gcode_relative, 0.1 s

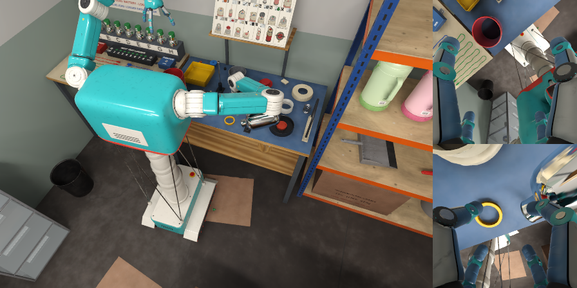R 351 -350 876, 0 -2 -100, -96 -29 0, 72, tips 0 -43 123, 43 0 123, 0 43 123, -42 0 123. L 378 33 1341, -1 0 -100, 0 -100 0, 126, tips 0 73 123, 73 0 123, 0 -73 123, -73 0 123. Base. Camera -633 -616 2019, 52 22 -82, 30 -95 -6

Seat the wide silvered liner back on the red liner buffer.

T1 G91 G1 X-2.0 Y12.6 Z-18.4 A-0.1 B0.1 C2.6 S73.0
